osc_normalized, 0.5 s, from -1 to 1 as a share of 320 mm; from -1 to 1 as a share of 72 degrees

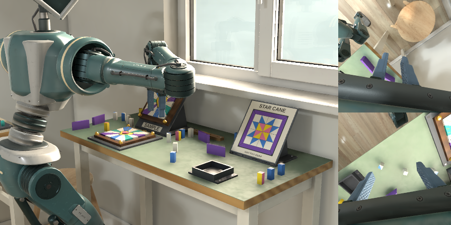R 287 -261 172, -3 1 -100, 33 94 0, 90. L 289 398 155, 0 -1 -100, 80 60 -1, 28. Base. Camera -763 -1481 572, 65 72 -25, 74 -68 -2

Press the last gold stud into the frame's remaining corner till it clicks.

[0.008, -0.099, -0.002, -0.005, -0.017, 0.038, -0.64, 0.000, 0.000, 0.000, 0.000, 0.000, 0.000, 0.50, 0.000, 0.000, 0.000]
